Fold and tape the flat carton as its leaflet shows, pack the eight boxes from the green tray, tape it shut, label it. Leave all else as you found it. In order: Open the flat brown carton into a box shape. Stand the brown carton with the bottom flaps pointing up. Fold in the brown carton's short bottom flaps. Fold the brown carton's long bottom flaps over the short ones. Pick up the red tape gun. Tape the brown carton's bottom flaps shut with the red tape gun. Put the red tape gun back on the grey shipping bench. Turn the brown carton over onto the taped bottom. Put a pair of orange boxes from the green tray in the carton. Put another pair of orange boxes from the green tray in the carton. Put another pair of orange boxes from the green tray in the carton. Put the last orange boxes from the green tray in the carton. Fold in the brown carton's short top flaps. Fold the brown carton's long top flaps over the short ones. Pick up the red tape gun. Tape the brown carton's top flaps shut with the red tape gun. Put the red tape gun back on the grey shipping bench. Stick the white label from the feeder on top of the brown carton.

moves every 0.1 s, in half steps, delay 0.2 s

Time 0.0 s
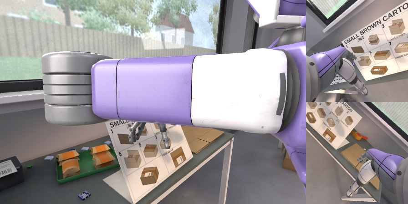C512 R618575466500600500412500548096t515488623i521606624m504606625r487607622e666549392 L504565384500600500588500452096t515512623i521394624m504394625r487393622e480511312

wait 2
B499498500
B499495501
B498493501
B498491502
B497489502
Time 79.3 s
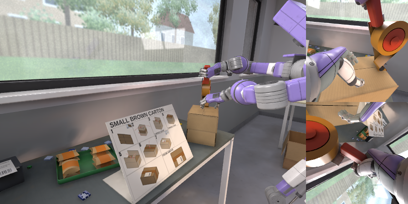C512 R578512531426492566440553439000t535565601i520538569m506537567r491535562e675505568 L600564515505571570596515478059t515490624i521416625m504416625r488415621e612533401

R481516453502502501500 L575504523548482498500e559606520
R480516446502500501500 L566504524541484498500
R478518443503500499500 L554506520532488499500
R478520443504500500500i500507482 L531504514520492499500
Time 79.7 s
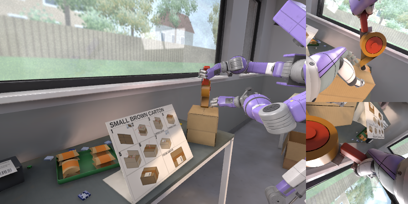C512 R575513522425490566441557442000t535565601i520538569m506537567r491535562e665504563 L615563520495544590598518497060t515491624i521416625m504416625r488415621e623554404

R477522440504500500500 L511502504
R476522438504500500500t500506496 L500500500
R476522438503502499500e442500455
R478522439503502499500
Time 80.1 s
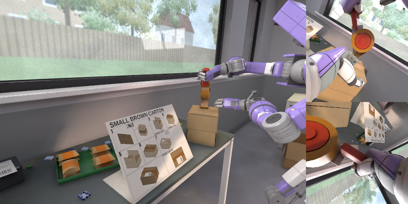C512 R570515509425487565443563447000t535565601i520538569m506537567r491535562e652504555 L619563521491536593598518502060t515491624i521416625m504416625r488415621e628559406

R478520439502500501500 L497502501
R477522436502500501500 L486504508
R477524436503500499500t499507496 L474504514e489490507
R477524436503500499500m499509495 L462506516e488486508
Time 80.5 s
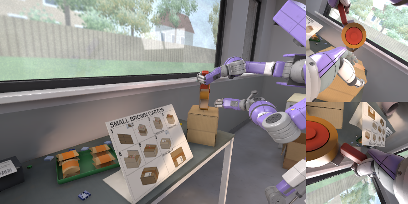C512 R565518497425484564445568452000t536565601i520538569m506537567r491535562e640503543 L618564522492536593598518502060t515491624i521416625m504416625r488415621e628559406

R475524435502500501500 L459506519e490488509
R476524433502500501500 L456506520e494488511
R477524436502500501500t498507495 L461508518e494490511
R479522441499500502500 L472510513
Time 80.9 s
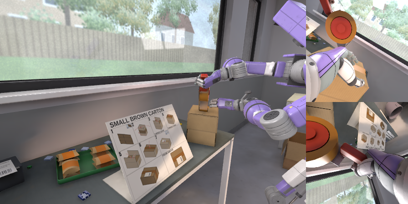C512 R560521484424481563447574458000t535565602i520538569m505537567r491535562e632504530 L610565526492536593598518502060t515491624i521416625m504416625r488415621e626556409

R482522446497500501500 L485512505
R482520451497500501500 L495512502
R482520451497498501500 L496512500
R481522453497498501500e486508452 L497514503
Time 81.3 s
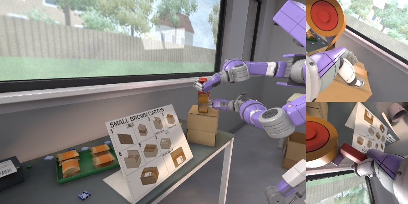C512 R556523472424479562449577463000t535565602i520538569m505537567r490535562e626505518 L606567528492536593598518502060t515491624i521416625m504416625r488415621e626556410

R483522453497500501500 L495514502
R486520458499500502500 L497512501
R487520465503500499500
R488518470507500498500m500508494 L497510501
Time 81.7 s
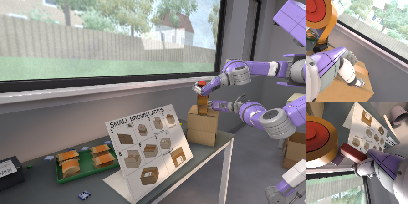C512 R553526463423477560450580467000t535565602i520538569m505537567r491535562e624505508 L605568528491536593598518502060t515491624i521416625m504416625r490415621e627557410

R488516474507500498500
R489514477503500499500t499506496 Lr497500501
R491516479
R491518478497500503500m500509495r499507484
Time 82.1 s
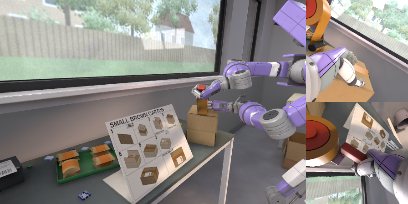C512 R551529457423475558453584474000t535566601i520538569m506536567r491535562e623506500 L605569528491536593598519502060t515491624i521416625m504416625r490415621e627557410

R492520480 Lr496500501
R495526490
R499520504502500501500t499504497i499507483
R501514509513498494500r499508484 Lr495501500
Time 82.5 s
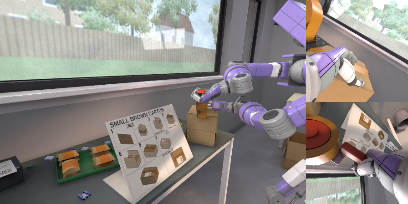C512 R550533453423475559452583473000t535566601i520538569m506536567r491534562e622509496 L605568528491536593598519502060t515491624i521416625m504416625r490414622e627557410

R501506509521498491500
R502502507518500492500 Lr495502500
Rm499509495r498508484 Lr494501500
Lr494501500
